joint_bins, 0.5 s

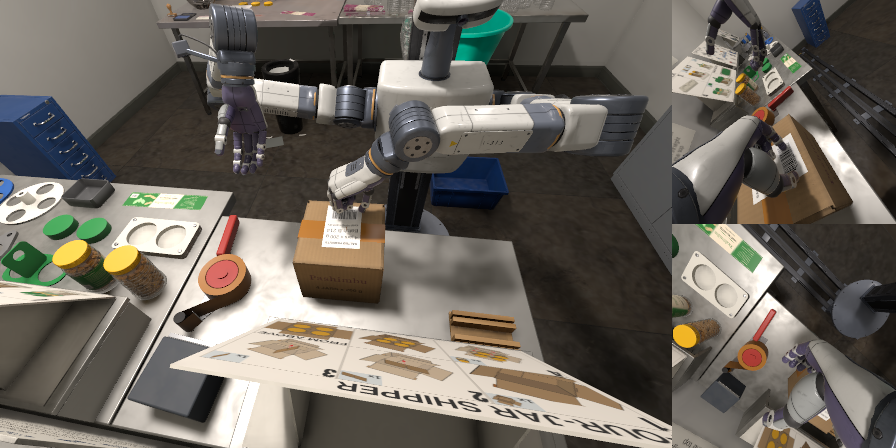R joints 136 76 -89 110 -78 111 33, 447 -410 278, 87 0 -50, -49 -7 -87, 80, tips 15 -1 124, 21 94 125, 4 94 126, -13 95 122, -27 94 107. L joints 117 6 -92 83 124 -57 -12, 448 -175 169, 0 0 -100, -4 100 0, 21, tips 15 -21 125, 15 -73 125, 7 -43 74, -10 -40 66, -21 -39 59. Torso joints 445. Base. Camera 883 -111 635, -63 -14 -76, -16 99 -5

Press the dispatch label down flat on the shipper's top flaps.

127 129 127 128 127 127 127 213 128 128 128 128 128 128 128 128 128 128 128 128 128 128 128 126 132 125 134 127 132 128 57 128 128 128 128 128 128 128 128 128 128 128 128 128 128 128 129 128 128 128
